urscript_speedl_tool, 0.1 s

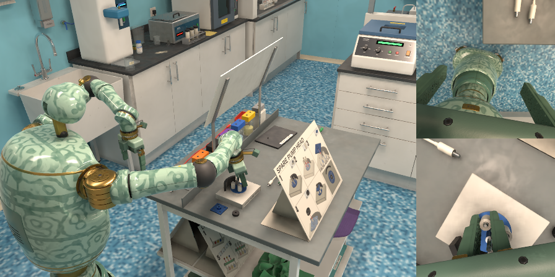R 109 967 1326, 26 96 4, 15 0 -99, 15. L -337 860 1342, 0 100 0, 71 0 -71, 110. Base. Camera 1030, -2 49 87, 100 4 0

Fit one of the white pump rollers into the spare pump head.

speedl(in_tool([-0.006, 0.000, 0.020, -0.02, 0.02, -0.01]), a=5) # right
rq_move(232) # right
speedl(in_tool([0.000, 0.000, 0.000, 0.00, 0.00, 0.00]), a=5) # left
rq_move(0) # left
set_base([0.000, 0.000, 0.00])
